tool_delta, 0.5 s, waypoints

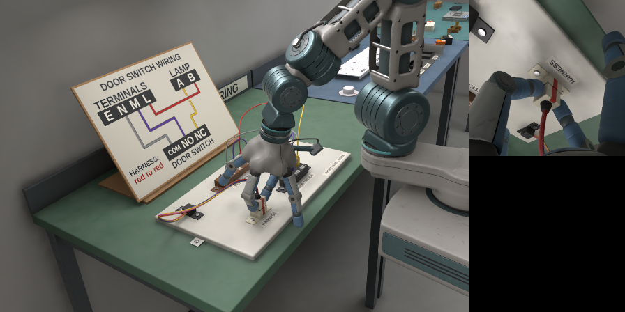R 11 546 817, -23 97 7, -57 -7 -82, 22, tips 0 -18 156, 98 0 156, 0 23 158, -97 0 155. Base. Camera 601, -4 47 88, 100 8 0

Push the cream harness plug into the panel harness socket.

R500500500500501500518t500489501i519500488m500506500r479500487
